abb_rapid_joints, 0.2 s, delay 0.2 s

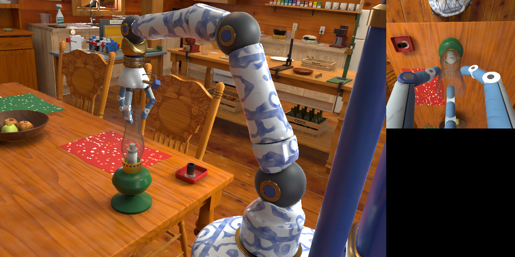R joints 11 21 0 80 0 79 -59, 531 -94 308, 0 0 -100, 67 74 0, 45, tips 0 -31 146, 27 15 146, -26 15 146. Torso joints 498. Base. Camera -32 684 654, 39 -84 -37, -89 -45 8
MoveAbsJ [11.2,21.1,-0.2,79.8,0.1,79.0,-59.3], vmax, fine, tool0;
g_MoveTo 45.3;
Set_thumb [0.0,-31.1,146.5];
Set_index [27.0,15.1,146.3];
Set_middle [-25.9,15.1,146.5];
Set_torso [498.4];
Set_base [0.0,0.0,0.0];

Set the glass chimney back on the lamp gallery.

MoveAbsJ [11.2,20.7,-0.2,75.4,0.1,83.7,-59.3], vmax, fine, tool0;
g_MoveTo 65.4;
Set_thumb [0.0,-43.2,146.5];
Set_index [36.6,21.6,146.4];
Set_middle [-36.7,21.6,146.5];
Set_base [0.2,-0.1,0.0];
